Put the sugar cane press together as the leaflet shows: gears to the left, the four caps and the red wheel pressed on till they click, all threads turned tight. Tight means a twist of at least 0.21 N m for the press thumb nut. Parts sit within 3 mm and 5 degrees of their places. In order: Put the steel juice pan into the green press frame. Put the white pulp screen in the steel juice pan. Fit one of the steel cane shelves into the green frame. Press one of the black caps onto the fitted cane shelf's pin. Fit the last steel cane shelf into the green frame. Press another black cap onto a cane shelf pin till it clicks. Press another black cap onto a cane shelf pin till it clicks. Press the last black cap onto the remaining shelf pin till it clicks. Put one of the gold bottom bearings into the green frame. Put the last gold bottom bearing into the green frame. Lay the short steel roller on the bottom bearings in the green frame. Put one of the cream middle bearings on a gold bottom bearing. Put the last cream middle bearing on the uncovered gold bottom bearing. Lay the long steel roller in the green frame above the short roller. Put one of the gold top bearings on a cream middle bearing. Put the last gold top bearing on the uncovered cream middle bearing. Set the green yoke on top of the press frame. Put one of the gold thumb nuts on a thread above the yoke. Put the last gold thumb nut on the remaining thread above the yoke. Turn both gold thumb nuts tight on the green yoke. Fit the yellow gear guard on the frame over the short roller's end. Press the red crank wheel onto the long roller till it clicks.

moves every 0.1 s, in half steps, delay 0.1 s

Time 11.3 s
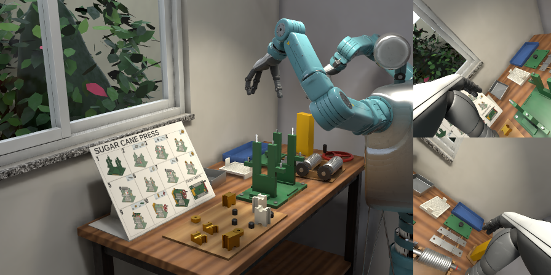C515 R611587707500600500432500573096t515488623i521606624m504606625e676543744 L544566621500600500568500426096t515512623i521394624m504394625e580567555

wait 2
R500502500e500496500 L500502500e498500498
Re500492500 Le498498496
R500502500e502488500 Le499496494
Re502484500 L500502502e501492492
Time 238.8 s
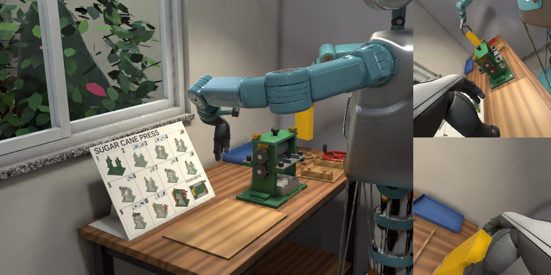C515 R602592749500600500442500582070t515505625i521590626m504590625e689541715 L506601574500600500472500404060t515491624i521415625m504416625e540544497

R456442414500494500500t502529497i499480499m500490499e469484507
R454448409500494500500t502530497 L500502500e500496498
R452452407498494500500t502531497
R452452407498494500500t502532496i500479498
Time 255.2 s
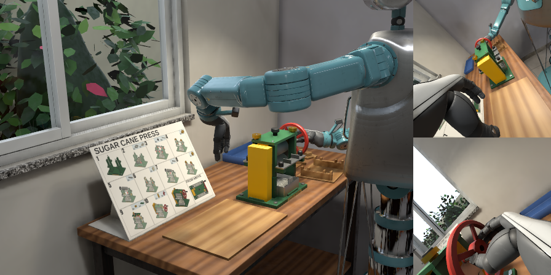C515 R579622680430499429429493570027t515526624i522567625m505570625e693599682 L506601574500600500472500404060t515491624i521415625m504416625e540543497

hold
hold
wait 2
R500500500500500498500
R500500500499498494500
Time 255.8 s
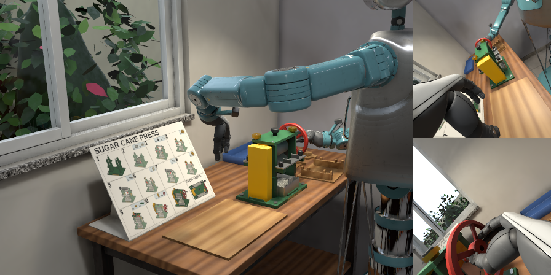C515 R578622679430499429429494570027t516526624i522567625m505570625e693599682 L506601574500600500472500404060t515491624i521415625m504416625e540543497

R500498498497496492500
R500498498497496490500
R498498500497496490500
R500498500497496490500
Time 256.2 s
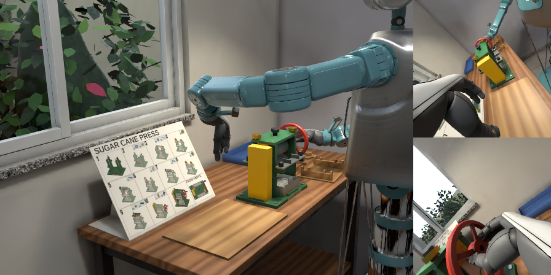C515 R578622679432502427427500568027t516526624i522567625m505570625e693596685 L506601574500600500472500404060t515491624i521415625m504416625e540543497

R498498498
R497498494498498498500
R495498491
R495498491
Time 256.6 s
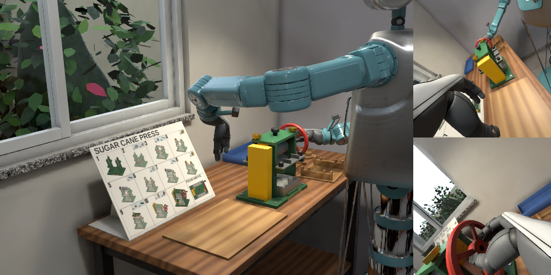C515 R578622678433503426426504567027t516526624i522567625m505570625e693594687 L506601574500600500472500404060t515491624i521415625m504416625e540543497

R493500491
R493500491
R495500493
R495498493
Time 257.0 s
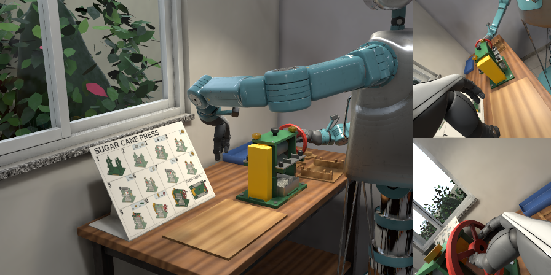C515 R576622676433503426426504567027t516526624i522567625m505570625e692595687 L506601574500600500472500404060t515491624i521415625m504416625e540543497

R495498491
R495498491
hold
hold
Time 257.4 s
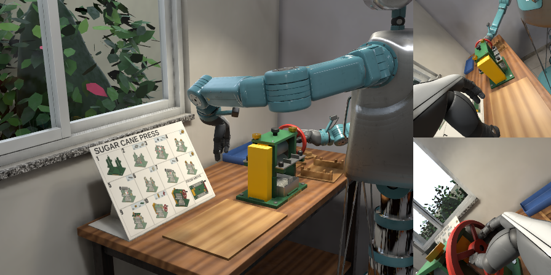C515 R575622675433503426426504567027t516526624i522567625m505570625e692596686 L506601574500600500472500404060t515491624i521415625m504416625e540543497

hold
R496500496
R493500489
R491498487
R490498483
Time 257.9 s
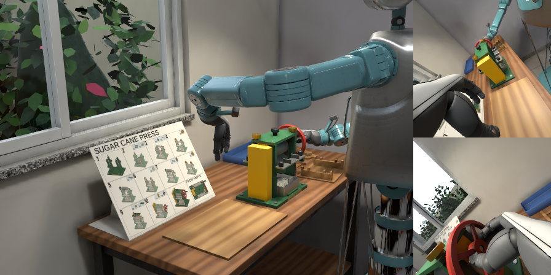C515 R575622674433503426426504567027t516526624i522567625m505570625e691596686 L506601574500600500472500404060t515491624i521415625m504416625e540543497

R488498481
R486498479
R484498474t505544477m499485495
R482498472
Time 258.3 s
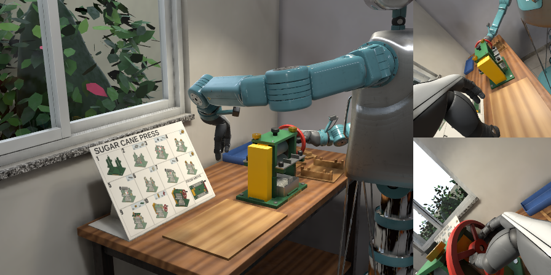C515 R574622674433504426426504567027t516526624i522567625m505569624e691597686 L507601574500600500472500404060t515491624i521415625m504416625e540543497

hold
hold
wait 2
R488498481e495512486
R493498487e499508490
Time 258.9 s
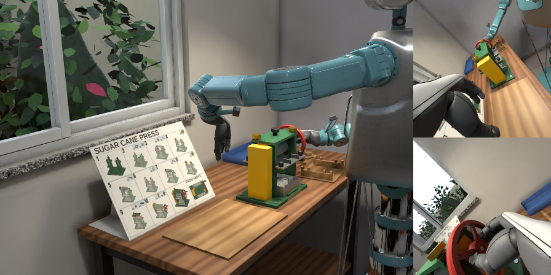C515 R574622674433504426426504568027t516526623i522567625m505569624e690597686 L507601574500600500472500404060t515491624i521415625m504416625e540543497

R497498494
R500498500
R504498502
R506498505
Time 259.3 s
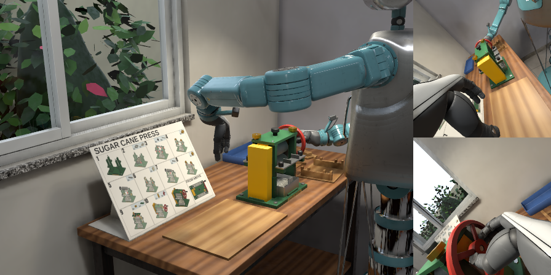C515 R574622674433503426426504567027t516526624i522567625m505570625e691597685 L506601574500600500472500404060t515491624i521415625m504416625e540543497

hold
R503500506
hold
hold
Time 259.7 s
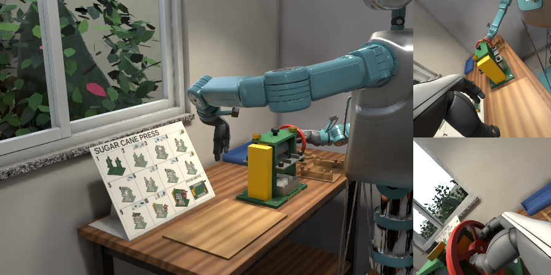C515 R575622674433503426426504567027t515526624i522567625m505570625e691597685 L506601574500600500472500404060t515491624i521415625m504416625e540543497

R500500500
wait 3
Rt505539482i499476490m499487495
R502500502t502517495i499490497m500494498
R504500504t500499500i500501500m500501500
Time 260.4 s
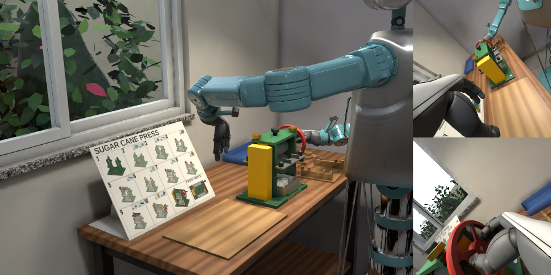C515 R575622674433503426426504567027t515526624i522567625m505570625e691597685 L506601574500600500472500404060t515491624i521415625m504416625e540543497

R504500504t500499500
Rt500499500i501501500m500502500
Rt500499500i501501500m500502500
Rt500496500i500504500m500504500
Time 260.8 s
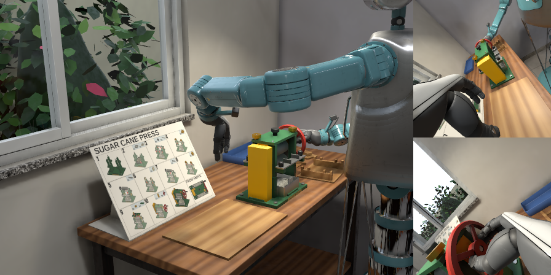C515 R575622675433503426426504567033t515523624i521570625m506572625e691596685 L506601574500600500472500404060t515491624i521415625m504416625e540543497

Rt500494500i500505500m499505500
Rt500496500i499506500
Rt500499500i500502500m499502500
R502500502i500499500
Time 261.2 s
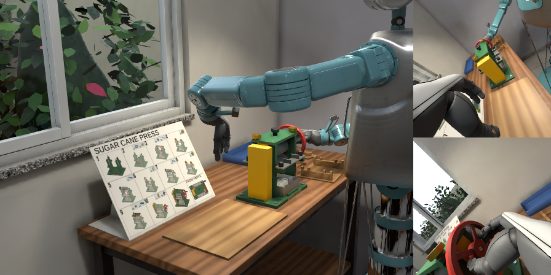C515 R575622675433503426426504567043t515518624i521576625m505577625e692596685 L506601574500600500472500404060t515491624i521415625m504416625e540543497

R511500515m499500500
R523500532i500498500
R532500543m500498500
R538500550t500497500i500503500m500501500
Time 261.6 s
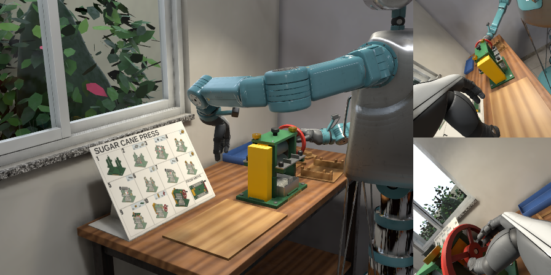C515 R579622679433504426426504567041t515519624i521574625m504577625e693595687 L506601574500600500472500404060t515491624i521415625m504416625e540543497

R542496550t500491500i500509500m500507500
R544488548t500491500i500510500m500508500
R548480547
R552474543
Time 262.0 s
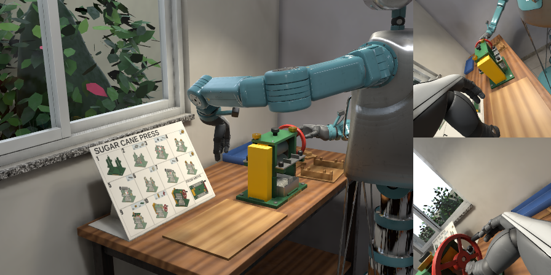C515 R589620691433504426426504567057t515511624i521583625m504583625e700587691 L506601574500600500472500404060t515491624i521415625m504416625e540543497

R543476534
R528484523
R513492511
R504496502
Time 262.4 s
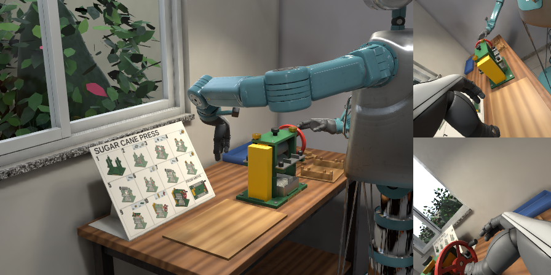C515 R596616696433504426426504567059t515510624i521584625m504584625e704582693 L506601574500600500472500404060t515491624i521415625m504416625e540543497

hold
R500500500
hold
hold
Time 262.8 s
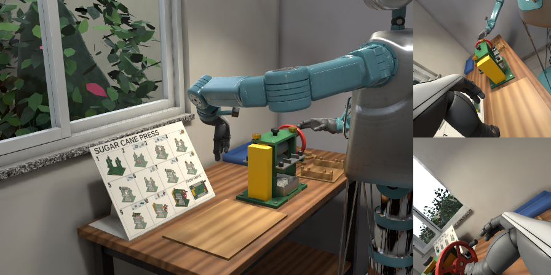C515 R596616696433503426426504567059t515510624i521584625m504584625e705582693 L506601574500600500472500404060t515491624i521415625m504416625e540543497

hold
hold
hold
hold
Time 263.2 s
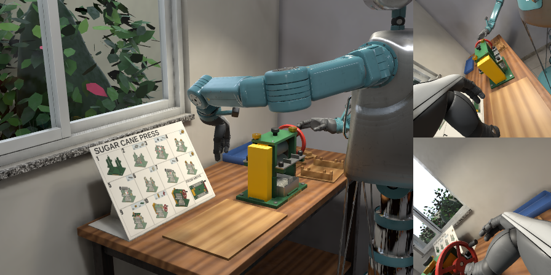C515 R596616696433503426426504567059t515510624i521584625m504584625e705582693 L506601574500600500472500404060t515491624i521415625m504416625e540543497

done
